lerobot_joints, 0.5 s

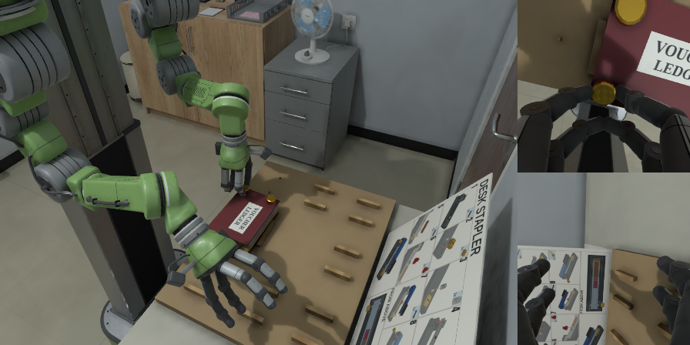R joints 2 -44 60 95 154 67 -20, 549 -241 1019, 81 -14 -57, -58 -10 -81, 114, tips 18 -65 147, 18 65 147, -18 65 147, -18 -65 146. L joints -27 -61 89 78 130 135 -99, 319 76 942, 0 0 -100, 24 -97 0, 19, tips 19 17 146, 18 -17 146, -18 -5 142, -18 6 142. Torso joints 770. Base. Camera 744 -540 1619, -39 66 -64, 87 49 -3
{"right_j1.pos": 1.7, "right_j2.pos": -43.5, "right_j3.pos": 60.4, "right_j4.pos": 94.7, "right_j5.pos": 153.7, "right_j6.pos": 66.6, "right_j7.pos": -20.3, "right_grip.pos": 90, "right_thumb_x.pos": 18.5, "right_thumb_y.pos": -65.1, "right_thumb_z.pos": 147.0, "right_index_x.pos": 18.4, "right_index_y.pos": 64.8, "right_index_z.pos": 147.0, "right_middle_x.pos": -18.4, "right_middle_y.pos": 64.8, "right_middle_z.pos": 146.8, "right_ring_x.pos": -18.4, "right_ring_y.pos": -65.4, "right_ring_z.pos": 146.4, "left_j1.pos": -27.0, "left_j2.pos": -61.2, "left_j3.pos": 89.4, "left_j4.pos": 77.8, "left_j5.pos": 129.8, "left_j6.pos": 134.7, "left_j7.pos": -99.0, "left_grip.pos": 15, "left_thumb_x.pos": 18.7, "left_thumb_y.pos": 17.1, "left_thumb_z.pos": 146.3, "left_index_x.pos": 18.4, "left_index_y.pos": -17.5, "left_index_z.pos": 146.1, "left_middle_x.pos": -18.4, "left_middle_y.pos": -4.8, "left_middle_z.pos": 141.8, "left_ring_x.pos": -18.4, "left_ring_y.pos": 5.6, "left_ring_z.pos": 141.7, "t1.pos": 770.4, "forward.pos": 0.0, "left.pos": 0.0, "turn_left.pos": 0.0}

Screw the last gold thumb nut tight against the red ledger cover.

{"right_j1.pos": 1.7, "right_j2.pos": -43.5, "right_j3.pos": 60.4, "right_j4.pos": 94.6, "right_j5.pos": 153.8, "right_j6.pos": 66.5, "right_j7.pos": -20.3, "right_grip.pos": 90, "right_thumb_x.pos": 18.5, "right_thumb_y.pos": -65.9, "right_thumb_z.pos": 147.0, "right_index_x.pos": 18.4, "right_index_y.pos": 64.2, "right_index_z.pos": 146.9, "right_middle_x.pos": -18.4, "right_middle_y.pos": 65.1, "right_middle_z.pos": 146.7, "right_ring_x.pos": -18.4, "right_ring_y.pos": -65.8, "right_ring_z.pos": 146.3, "left_j1.pos": -27.0, "left_j2.pos": -62.4, "left_j3.pos": 90.5, "left_j4.pos": 77.5, "left_j5.pos": 130.2, "left_j6.pos": 133.5, "left_j7.pos": -105.3, "left_grip.pos": 3, "left_thumb_x.pos": 17.7, "left_thumb_y.pos": -4.9, "left_thumb_z.pos": 136.3, "left_index_x.pos": 20.4, "left_index_y.pos": 14.8, "left_index_z.pos": 128.6, "left_middle_x.pos": -18.4, "left_middle_y.pos": 11.8, "left_middle_z.pos": 132.0, "left_ring_x.pos": -18.4, "left_ring_y.pos": -11.1, "left_ring_z.pos": 131.9, "t1.pos": 770.9, "forward.pos": 0.1, "left.pos": 0.0, "turn_left.pos": 0.0}
